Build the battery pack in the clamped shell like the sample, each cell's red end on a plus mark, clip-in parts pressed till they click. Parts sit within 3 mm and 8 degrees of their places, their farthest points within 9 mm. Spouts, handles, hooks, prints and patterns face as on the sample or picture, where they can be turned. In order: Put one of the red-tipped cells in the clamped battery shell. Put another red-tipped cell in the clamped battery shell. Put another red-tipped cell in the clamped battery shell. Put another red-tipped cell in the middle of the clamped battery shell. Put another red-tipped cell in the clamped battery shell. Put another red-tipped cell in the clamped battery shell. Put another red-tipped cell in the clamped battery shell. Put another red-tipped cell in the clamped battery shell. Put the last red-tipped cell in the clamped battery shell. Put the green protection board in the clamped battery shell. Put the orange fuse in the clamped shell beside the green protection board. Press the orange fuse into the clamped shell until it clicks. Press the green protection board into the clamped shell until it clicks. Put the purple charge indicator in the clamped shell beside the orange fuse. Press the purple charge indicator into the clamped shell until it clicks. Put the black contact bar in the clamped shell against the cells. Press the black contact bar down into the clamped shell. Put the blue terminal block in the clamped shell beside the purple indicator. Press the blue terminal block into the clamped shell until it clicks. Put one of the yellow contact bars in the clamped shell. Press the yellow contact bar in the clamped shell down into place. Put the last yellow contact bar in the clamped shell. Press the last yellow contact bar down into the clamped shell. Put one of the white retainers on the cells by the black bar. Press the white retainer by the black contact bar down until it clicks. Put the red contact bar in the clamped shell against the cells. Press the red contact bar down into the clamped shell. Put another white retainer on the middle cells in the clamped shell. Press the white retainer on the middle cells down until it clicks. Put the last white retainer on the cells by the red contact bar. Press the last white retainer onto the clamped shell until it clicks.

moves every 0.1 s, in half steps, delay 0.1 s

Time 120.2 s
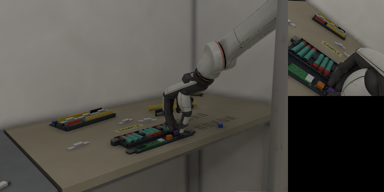C512 R523581486495600508439491579010t520549677i533580678m509580678r486558586l470557578e603473382

hold
hold
R500502500499500502500
R498508501
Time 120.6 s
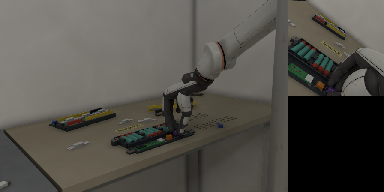C512 R523581486494600507439491579010t520549677i533580678m509580678r486558586l470557578e602473382

R500510500
R500508500
R502506499
R502506499
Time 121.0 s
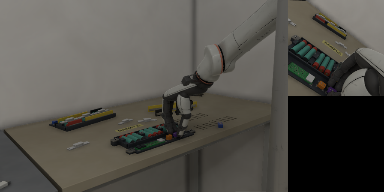C512 R523583486494600507439491579010t520549677i533580678m509580678r486558586l470557578e601473383

hold
hold
Rt501503499i500498499m500499500
R502498499t500501500i500499500
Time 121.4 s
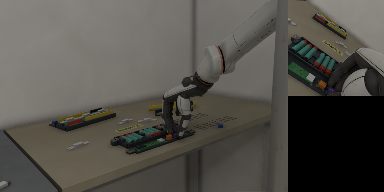C512 R523584486494600507439491579010t520549677i533580678m509580677r486558586l470557578e601473384

Rt500499500i500501500m500501500
Rt500499500i500502500m500501500
R500494500t500498500i500502500m500502500
R500490500t500497500i500503500m500503500
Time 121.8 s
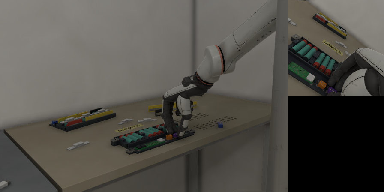C512 R523583486494600507439491579012t520547677i534581678m509580678r486558586l470557578e601473383

R502488499t500498500i500504500m500504500r500500502l500500501
R502490499t501501500r500500503l500499503
Rm500502500r500498504l501498504
Rr500500503l501498504
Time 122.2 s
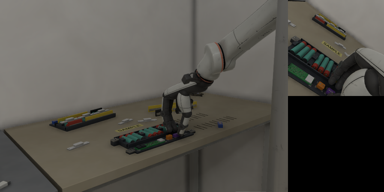C512 R523581486494600507439491579018t521546677i534585678m509585678r486558589l469556580e602473383

Rr500500503l500500503
Rr499500503l500500502
R502498499498500501500t500504500i500497500m500498500l500500502
R500496500495500497500t500506500i500495500m500496500
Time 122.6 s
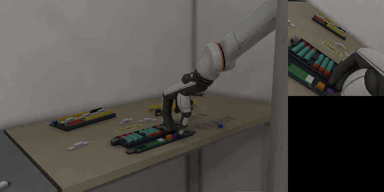C512 R523581486494600507439491579017t521547677i534585678m509585678r486557593l470555584e602473383

R501496502491500492500t500506500i500494500m500496500
R501496504491500492500t500505500i500494500m500495500
R503498503494500493500t500505500i500494500m500495500
R502498501t500505500i500494500m500495500
